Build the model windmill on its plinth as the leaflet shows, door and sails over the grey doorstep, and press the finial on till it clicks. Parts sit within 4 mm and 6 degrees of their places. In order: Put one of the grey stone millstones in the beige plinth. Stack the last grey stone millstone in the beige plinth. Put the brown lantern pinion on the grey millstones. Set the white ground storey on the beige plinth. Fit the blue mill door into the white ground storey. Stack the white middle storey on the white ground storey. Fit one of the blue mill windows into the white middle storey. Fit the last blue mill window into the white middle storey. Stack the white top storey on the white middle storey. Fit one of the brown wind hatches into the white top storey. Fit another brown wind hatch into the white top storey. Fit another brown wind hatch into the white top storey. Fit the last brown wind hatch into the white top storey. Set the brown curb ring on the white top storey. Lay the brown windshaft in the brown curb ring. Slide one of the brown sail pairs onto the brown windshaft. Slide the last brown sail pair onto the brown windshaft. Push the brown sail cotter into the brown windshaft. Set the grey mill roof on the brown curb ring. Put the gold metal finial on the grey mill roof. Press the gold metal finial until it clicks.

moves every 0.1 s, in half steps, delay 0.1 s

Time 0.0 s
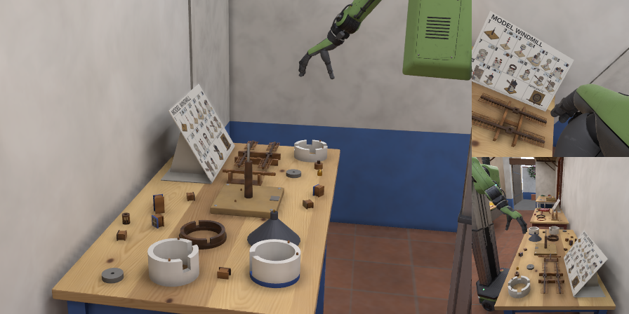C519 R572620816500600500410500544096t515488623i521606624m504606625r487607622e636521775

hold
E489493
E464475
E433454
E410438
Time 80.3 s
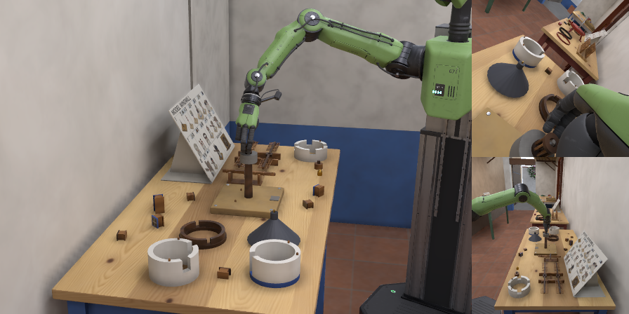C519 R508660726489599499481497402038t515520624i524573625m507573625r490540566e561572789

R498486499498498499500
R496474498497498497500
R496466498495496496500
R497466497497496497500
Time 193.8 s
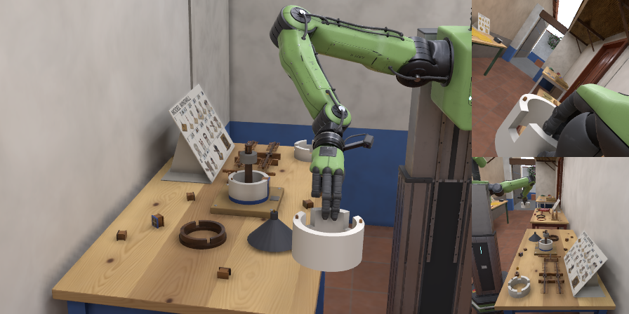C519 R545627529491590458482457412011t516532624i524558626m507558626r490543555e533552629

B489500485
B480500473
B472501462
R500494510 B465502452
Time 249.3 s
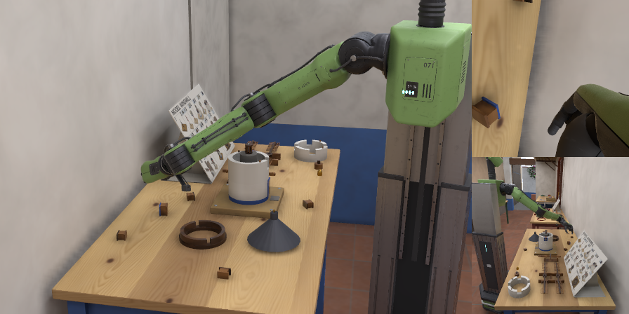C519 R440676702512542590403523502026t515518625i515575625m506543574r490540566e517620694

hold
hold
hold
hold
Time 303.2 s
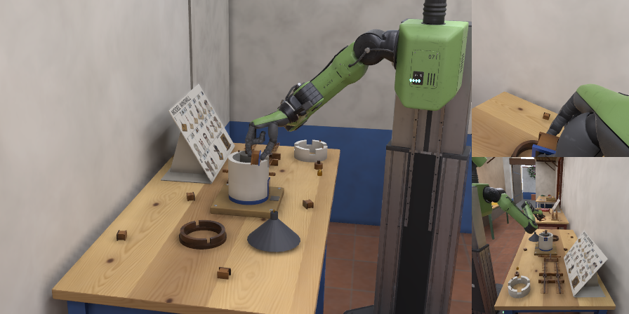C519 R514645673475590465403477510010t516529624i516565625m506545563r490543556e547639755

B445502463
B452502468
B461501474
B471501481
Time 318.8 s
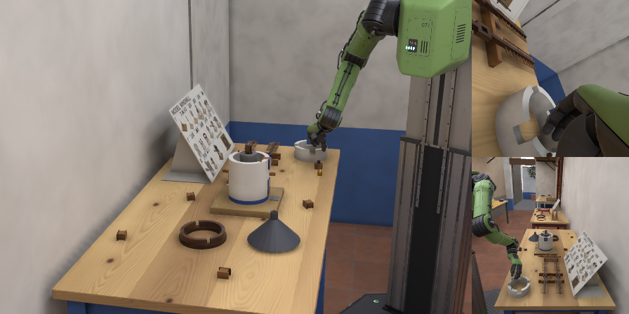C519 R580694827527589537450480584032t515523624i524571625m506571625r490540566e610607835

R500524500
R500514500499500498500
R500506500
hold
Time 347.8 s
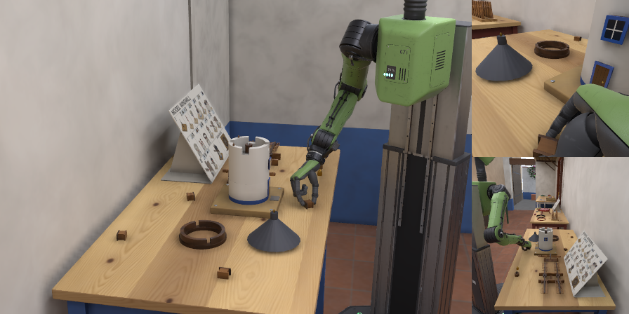C519 R557704719516587453406500467011t515528624i515566626m506543574r490540566e605630807

Rm500500497r500500497
Rt501512497m500500497r500500497
Rm500500497
Rm500500497r500500497
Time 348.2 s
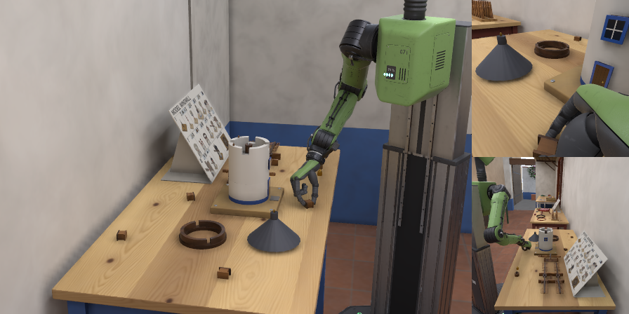C519 R557704719516587453406500467010t515529624i516564625m506543570r490540562e605630807

hold
R500490500m500500497r500501497e500490500
R500476500e500474500
R500466500e500466500
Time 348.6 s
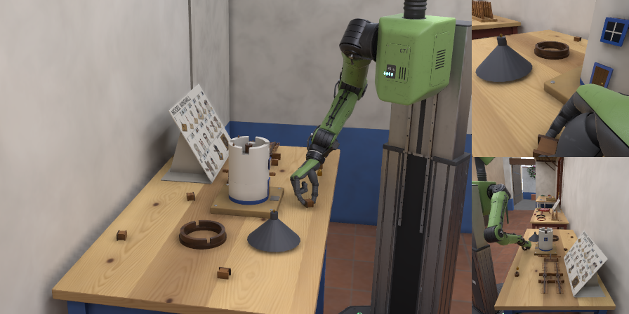C519 R557703719516587453406500467010t515529624i516564625m506544566r490541558e605629807

R502472501m500501497r500501498e500470500
R502486501e500484500
R500496500
hold
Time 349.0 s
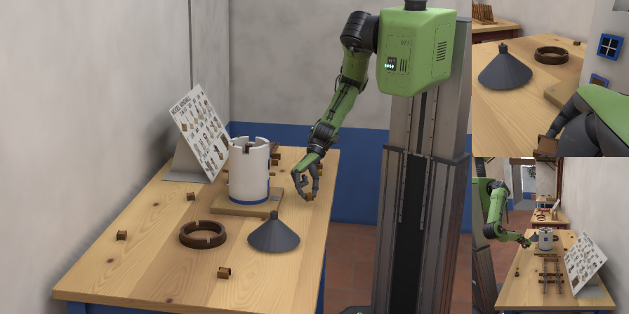C519 R557698719516587453405500467010t515529624i516564625m507544563r490542556e605623807

hold
hold
R494486486491500502500
R483472470484498504500
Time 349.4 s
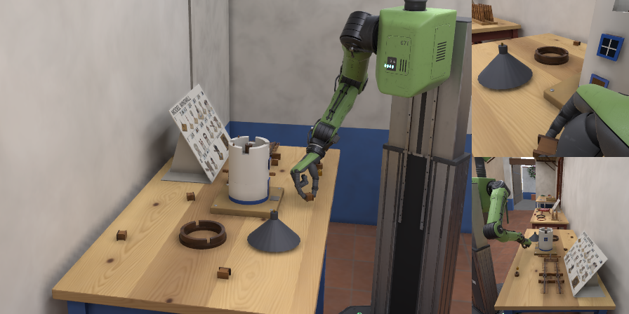C519 R557698719516587453405500467010t515529624i516564625m507544563r490542556e605624807

R475456456475498507500
R470444446469496508500
R468434443467496507500
R470430446465494507500
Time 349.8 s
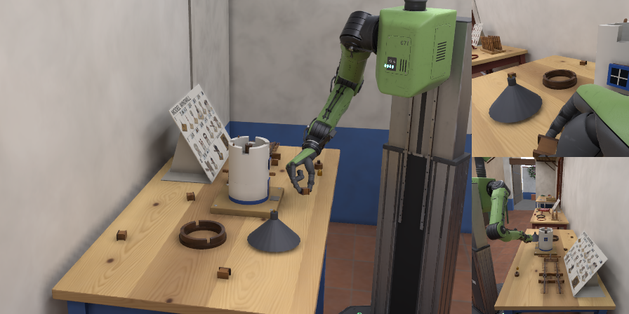C519 R551687708513576437406489467010t515529624i516564625m507544563r490542556e601625807

R472428451465490507500
R475428456467488507500
R478428460467484507500t502512497m500501500r500501500
R481428465467482505500
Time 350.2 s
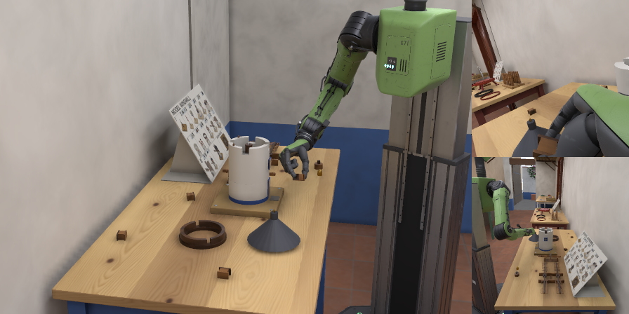C519 R546671697516559421410476464010t515529624i516564625m507545563r490542556e592626806

R482432474472478504500
R483436481476474506500
R484440489480470505500
R485446496482468503500
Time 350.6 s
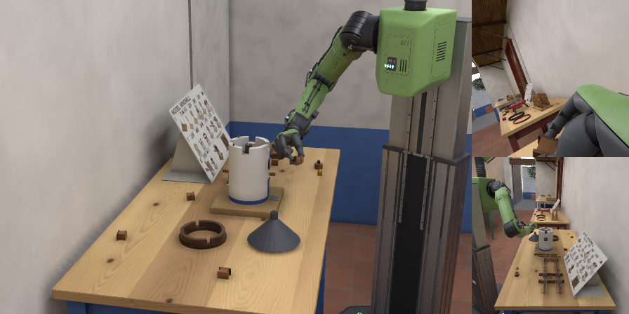C519 R543655692529543415418465454010t516529624i516564625m507545563r490543556e577622807

R482456505491466504500
R478464512497466503500
R474474520505466504500
R470482527511466505500
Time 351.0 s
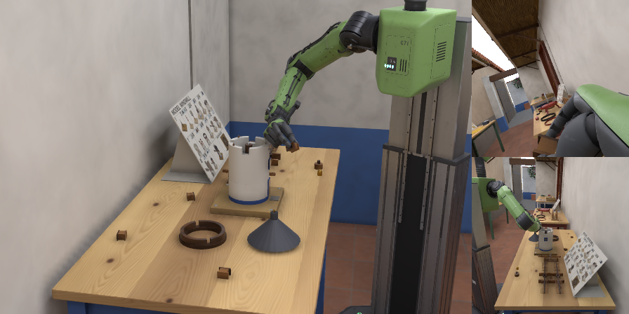C519 R539646694549540423433460437010t516529624i516564625m507545563r490543556e558611807

R462486531517468505500
R458490532521472506500
R453494532523476507500
R449496533527478508500
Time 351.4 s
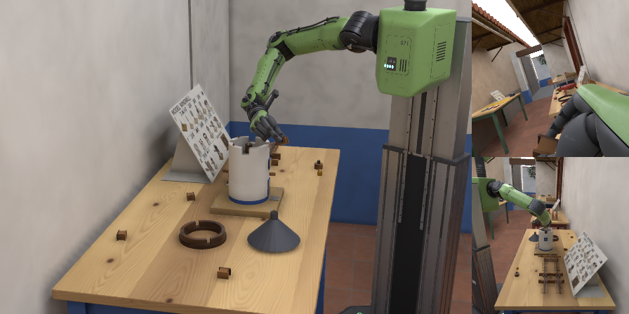C519 R531644701563551442451468419010t516529624i516564625m507545563r490543556e540592803

R448494531529480508500
R444492528530482511500
R441492525530482513500
R440492520530484513500
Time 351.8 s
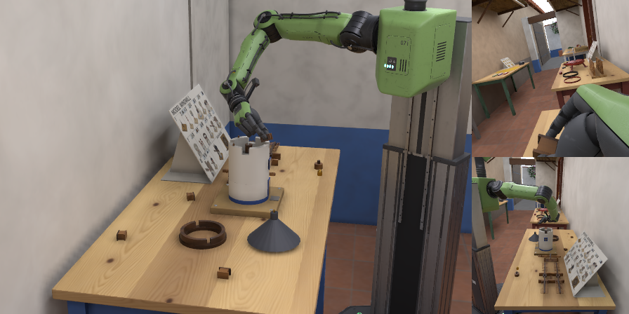C519 R519643708566566464466483408010t516529624i516564625m507545563r490543556e528573794

R444490515527486514500
R449490511525488513500
R461492506520490510500
R475494501512494508500
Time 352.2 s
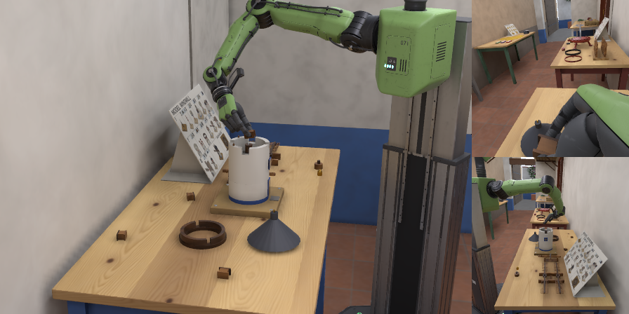C519 R507642712561578484476499403010t516529624i516564625m507545563r490543556e520559781

R487498501
hold
R500500500500500500500
hold
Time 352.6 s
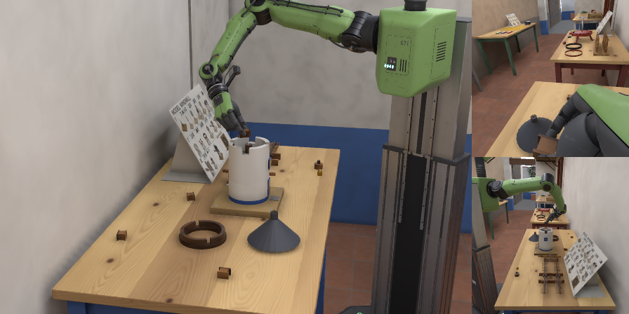C519 R505642712559580488478502402010t516529624i516564625m507545563r490543556e519556777

hold
R500510500e501510498
R500526500e501526498
R500536500e501536498
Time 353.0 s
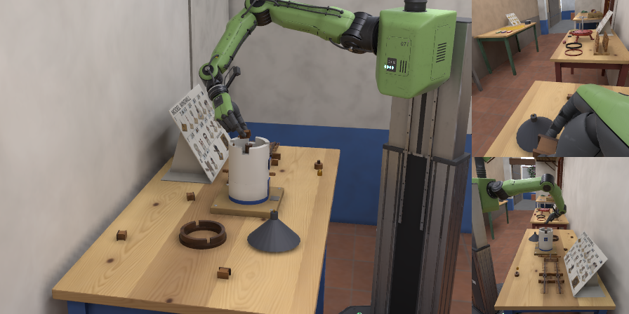C519 R505643712559580488478502402010t516529624i516564625m507545563r490543556e519556777

R500536500e501536498
R501524498e501524498
R501508498
hold
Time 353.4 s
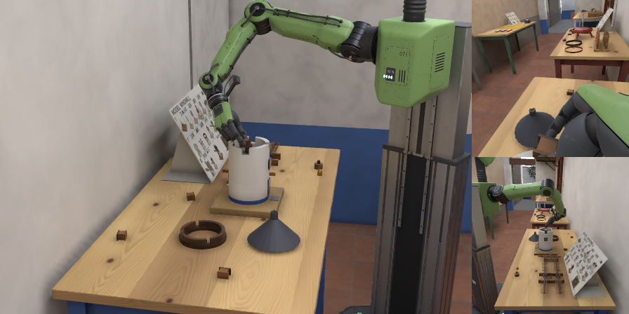C519 R505650712560579488478502402010t516529624i516564625m507545563r490543556e519563777

hold
hold
R502504501499496502500
R504506501499494504500
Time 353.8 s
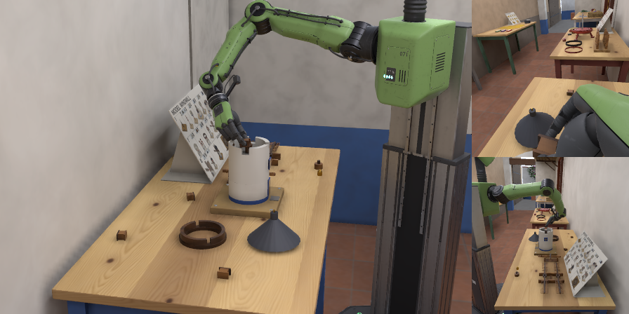C519 R505649712559580488478502402010t516529624i516564625m507545563r490543556e519563777

R504504499
R502502499
R502504501499500502500
R500506500
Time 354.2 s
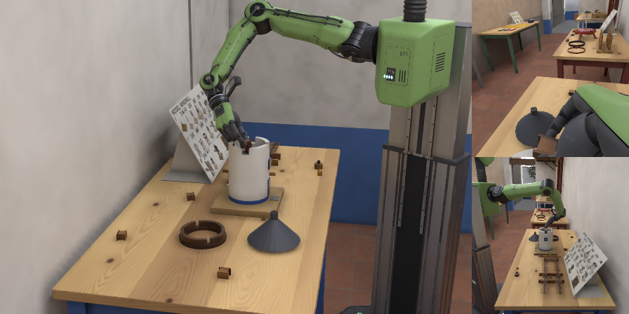C519 R505650712558581489480501402010t516529624i516564625m507545563r490543556e519563776

R500504500501500502500
hold
R498500499
hold
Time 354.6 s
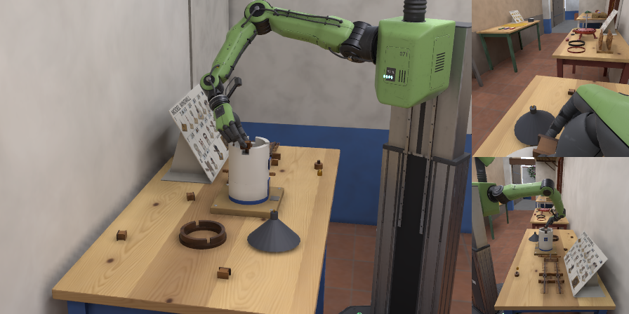C519 R505651712557581489481501402010t516529624i516564625m507545563r490543556e519564776

R498502499
R500504500499500502500
hold
R502502501501500502500
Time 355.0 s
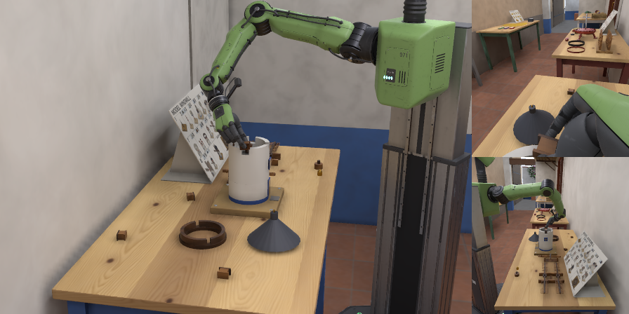C519 R505652712557582489481501402010t516529624i516564625m507545563r490543556e519564776

R504504499
R504506499
R500506500499500502500
R498506499499500502500
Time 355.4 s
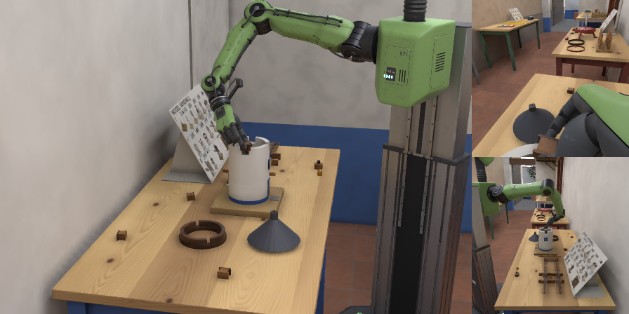C519 R505653712555583490480501402010t516529624i516564625m507545563r490543556e519564776

hold
hold
hold
hold
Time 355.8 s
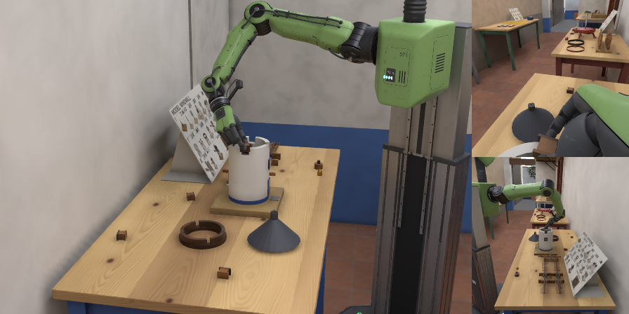C519 R505653712555583490480501402010t516529624i516564625m507545563r490543556e519564776

R500504500
R500512500
R500518500
R500514500
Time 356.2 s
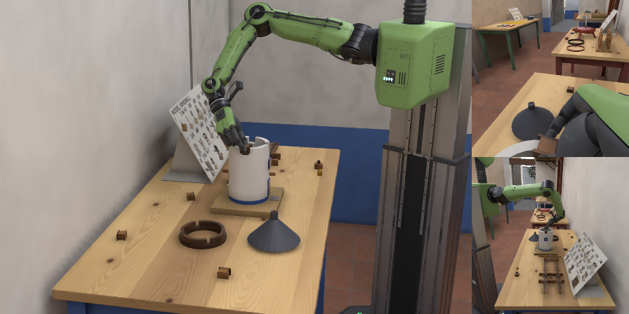C519 R505655712555583490481501402010t516529624i516564625m507545563r490543556e519565776

hold
hold
hold
Rt501509498i501492498
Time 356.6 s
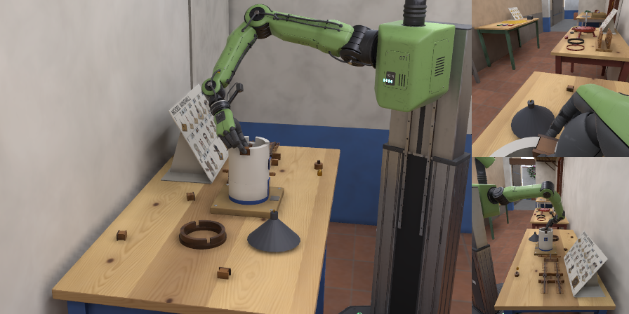C519 R505656712555583490480501402010t516529624i516564625m507545563r490543556e519567776

Rt500503499i500497499
Rt500499500i500501500
Rt500498500i500502500
Rt500497500i500503500
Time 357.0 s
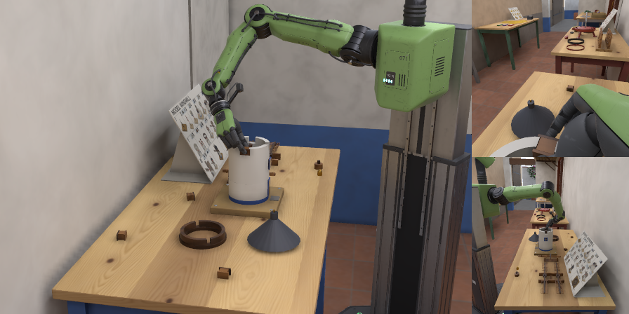C519 R505656712555583490480501402012t516528624i516566625m507545563r490543556e519567776

Rt500496500i500504500
Rt500493500i500506500m500499505r500498504
Rt499495500m500498507r500497506
Rm500498507r500497507
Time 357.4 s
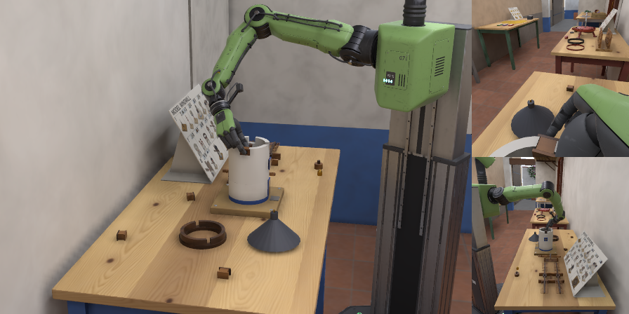C519 R505656712555583490480501402020t516523624i516571625m507545566r490542558e519567776

Ri499501500m500500506r500499506
Rt500499500m500500504
Rm500500503
Rr500500501
hold
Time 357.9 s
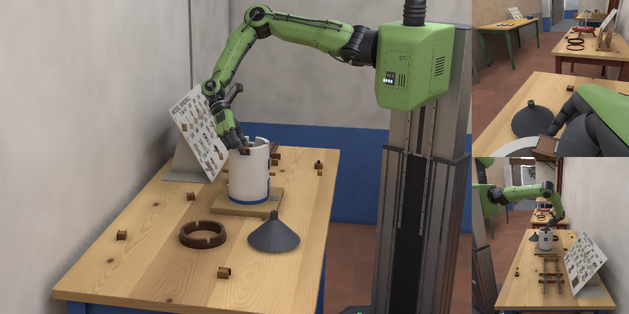C519 R505656712555583490480501402023t515520624i515573625m507543574r490540566e519567776

hold
R499496498
R499490498
R499480498499498496500
R499472498498496493500
R497472497497496495500
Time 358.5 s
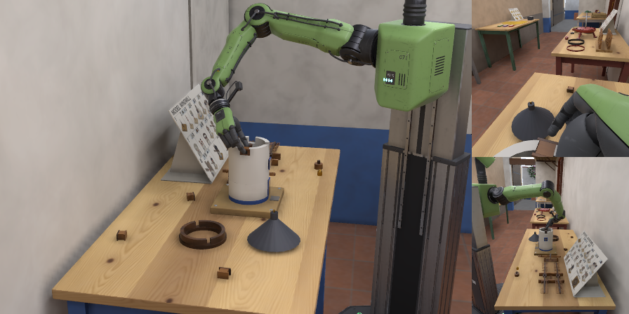C519 R505654712556582490481501402023t515520624i515573625m507543574r490540566e519566776

R497476497497496495500
R498484499
hold
hold
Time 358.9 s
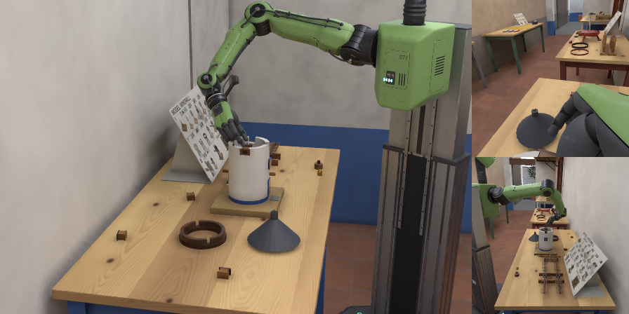C519 R504649712559580490483500401023t515520624i515573625m507543574r490540566e519564775

hold
R493486490498506499500t500499500i500502500
R480476482498512499500
R460480489501520504500i500501500
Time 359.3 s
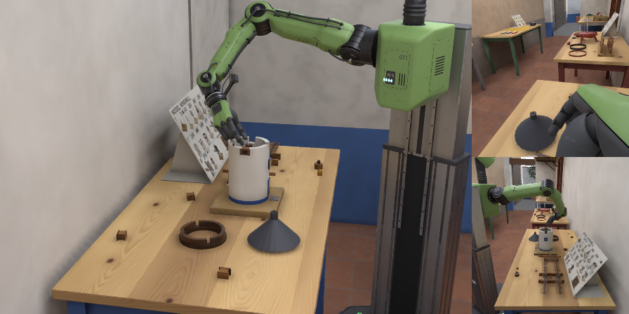C519 R503647710559580488480499402023t515520624i515574625m507543574r490540566e519564776

R438494499504526509500
R426506512505530512500
R423518522506532514500
R425524531508532515500
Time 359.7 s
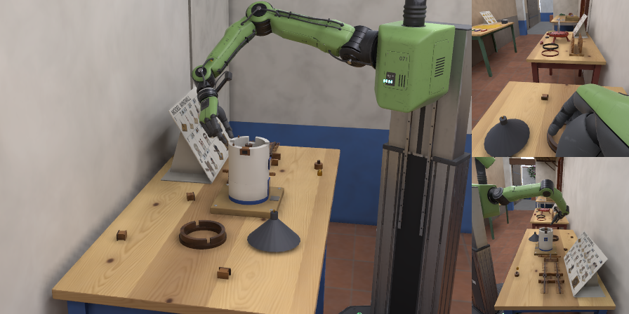C519 R489646710550584479462500408024t515520624i515575625m507543574r490540566e520565777

R429530538510530515500
R434536544515530515500
R438542549517530513500
R448548552518530511500
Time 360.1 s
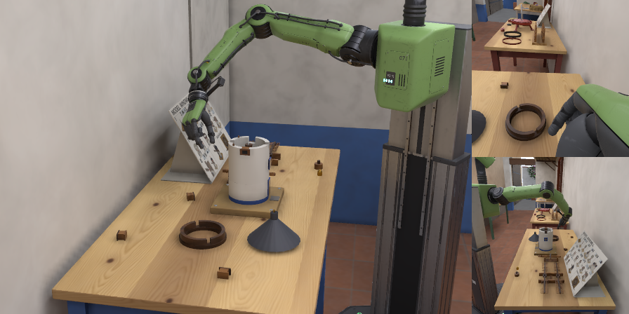C519 R474653719536591477442502419024t515520624i515575625m507543574r490540566e520567778

R459556551519530507500
R479564546518528501500
R495566538518528497500
R504554528510532494500
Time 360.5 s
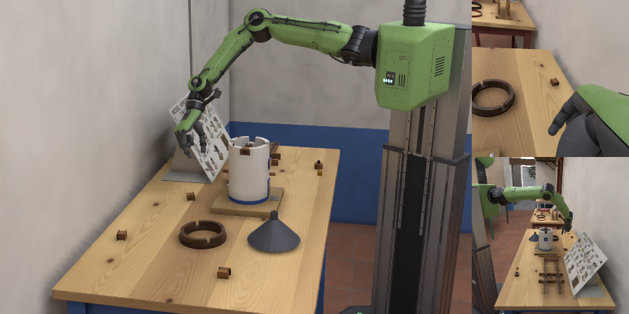C519 R466666729528594482426510434024t515520624i515575625m507543574r490540566e519570778

R503534520501534496500
R490514522494532500500
R472498525491532504500
R460490530491530508500
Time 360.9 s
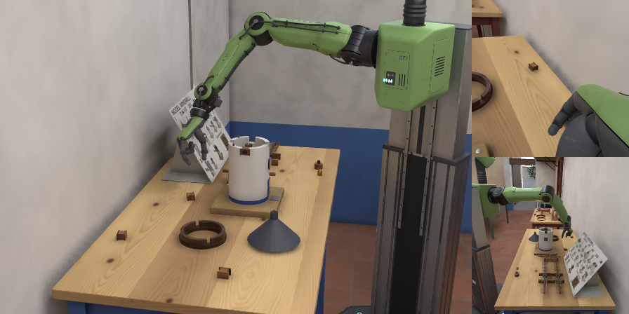C519 R465672734525594475412511454024t515520624i515574625m507543574r490540566e519574780

R458488532493526510500
R468488526493518509500
R478490519496512505500
R489494509497506503500
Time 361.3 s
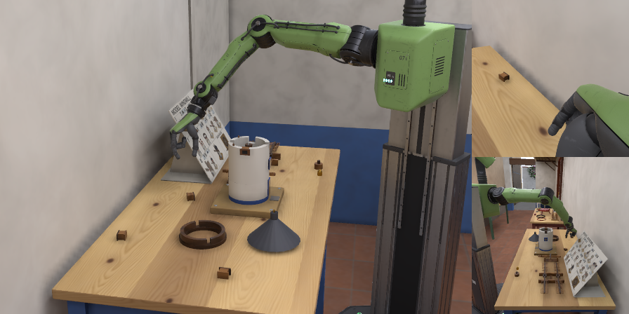C519 R456670740515593466405504469024t515520624i515575625m507543574r490540566e522576785

hold
R500500500500500500500
hold
R501502498
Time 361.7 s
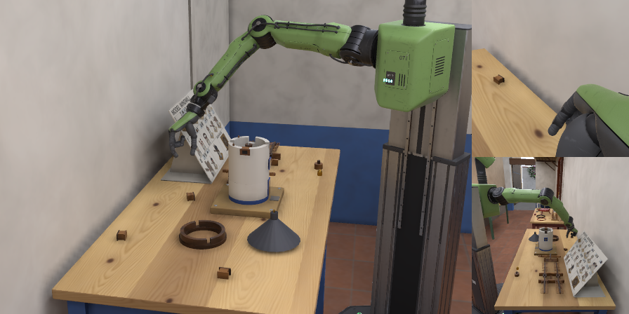C519 R455669741513593466405503470024t515520624i515574625m507543574r490540566e523577786

R501508498
R500522500e500520500
R500536500e500536500
R500548500e500544500
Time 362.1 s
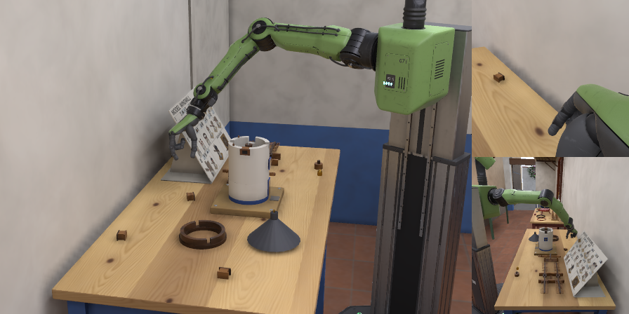C519 R455673741513593466405503470024t515520624i515574625m507543574r490540566e523579786

R498558499e500546500
R498554499e498544499
R497552497e500544500
R496550499e500544500
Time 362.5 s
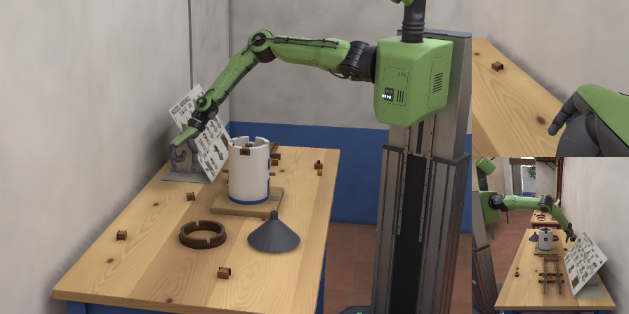C519 R456684741513593466404503471024t515520624i515575625m507543574r490540566e522589786

R496550499e500544500
R496548499e500544500
R497544497e500544500
R496534499e500542500
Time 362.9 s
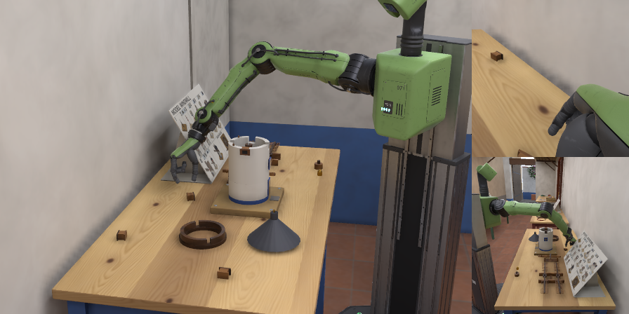C519 R456694741513593466404503471024t515520624i515575625m507543574r490540566e522599786

R496520499e500526500
R500506500500500500500e500506500
hold
R502498499
